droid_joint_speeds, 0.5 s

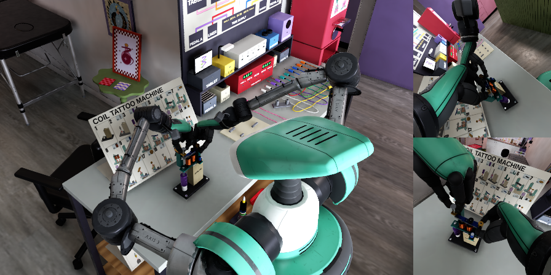R joints -14 132 15 128 87 -17 76, 466 -148 1061, 2 44 -90, 100 4 4, 3, tips 16 34 125, 16 59 126, 7 45 63, -10 43 56, -22 42 51. L joints 95 22 -73 84 110 -74 -33, 463 -73 1110, -1 -4 -100, 10 99 -4, 3, tips 14 -34 125, 16 -60 126, 7 -45 71, -10 -40 65, -21 -40 58. Torso joints 278. Base. Camera -223 566 1950, 51 -56 -65, -74 -67 0

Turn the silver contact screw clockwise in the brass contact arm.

[0.00, 0.00, 0.00, 0.00, 0.00, 0.00, 0.00, 1.00, 0.000, 0.000, 0.000, 0.000, 0.000, 0.000, 0.000, 0.000, 0.000, 0.000, 0.000, 0.000, 0.000, 0.000, 0.000, 0.00, 0.00, 0.00, 0.00, 0.00, 0.00, 0.00, 0.99, -0.007, -0.008, 0.000, 0.009, 0.004, 0.000, 0.000, 0.000, 0.000, 0.000, 0.000, 0.000, 0.000, 0.000, 0.000, 0.000, 0.000, 0.000, 0.000]
